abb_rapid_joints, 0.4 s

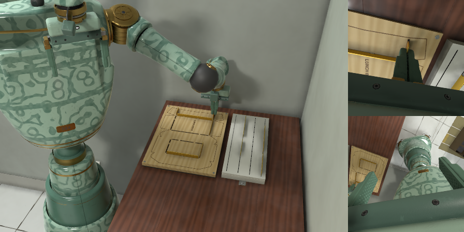R joints 135 2 -92 82 -88 116 -138, 344 56 513, 0 0 -100, 0 -100 0, 110. L joints 67 34 131 101 -38 -83 21, 39 601 31, -1 1 -100, 58 81 0, 1. Torso joints 429. Base. Camera 1180 -36 961, -75 30 -59, 37 93 0
T_ROB_R: MoveAbsJ [135.0,2.0,-92.5,82.0,-87.6,116.2,-138.0], vmax, fine, tool0;
T_ROB_R: g_MoveTo 110.0;
T_ROB_L: MoveAbsJ [67.2,34.1,131.2,101.1,-38.4,-83.5,20.8], vmax, fine, tool0;
T_ROB_L: g_MoveTo 0.8;
Set_torso [429.4];
Set_base [0.0,0.0,0.0];

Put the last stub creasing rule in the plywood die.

T_ROB_L: MoveAbsJ [66.9,34.3,131.5,100.5,-38.6,-83.1,21.4], vmax, fine, tool0;
T_ROB_L: g_MoveTo 0.0;
Set_base [-0.1,0.0,0.0];
